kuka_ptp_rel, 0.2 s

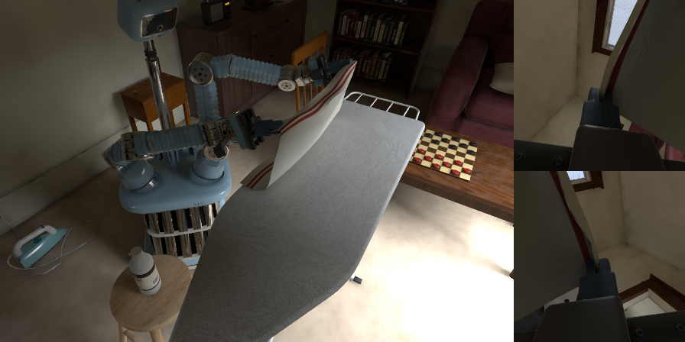R joints -34 62 54 41 -161 19 9, 601 331 1100, 65 64 40, -29 -28 92, 2. L joints 83 -29 12 109 -27 -37 -61, 276 653 1099, 54 74 40, 24 32 -92, 2. Torso joints 244. Camera 1224 158 1521, -74 15 -65, 20 98 0

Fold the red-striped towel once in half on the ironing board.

R: PTP_REL {A1 0.41, A2 2.21, A3 0.16, A4 -0.30, A5 -1.71, A6 -0.33, A7 0.93}
R: GRIP(0.0)
L: PTP_REL {A1 1.24, A2 2.63, A3 2.13, A4 0.93, A5 2.10, A6 -1.56, A7 -3.26}
L: GRIP(0.0)
